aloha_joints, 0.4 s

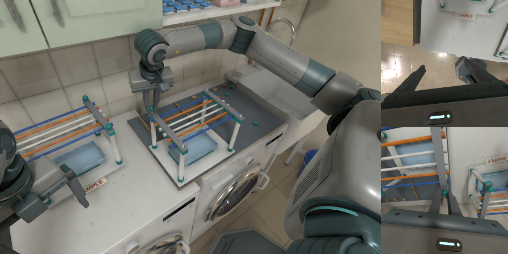R joints 102 10 -90 86 -93 98 -72, 659 4 252, 21 -14 -97, 54 84 0, 19. L joints 115 67 -102 107 -77 98 -140, 532 435 265, 0 0 -100, 0 -100 0, 128. Torso joints 728. Base. Camera 232 421 736, 37 -61 -70, -81 -58 7
[2.014, 1.168, -1.781, 1.863, -1.350, 1.710, -2.447, 1.00, 1.773, 0.173, -1.563, 1.501, -1.624, 1.710, -1.259, 0.15, 0.728, 0.000, 0.000, 0.000]

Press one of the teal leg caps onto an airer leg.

[2.014, 1.168, -1.781, 1.863, -1.350, 1.710, -2.447, 1.00, 1.773, 0.178, -1.563, 1.504, -1.624, 1.710, -1.260, 0.00, 0.728, 0.000, 0.000, 0.000]
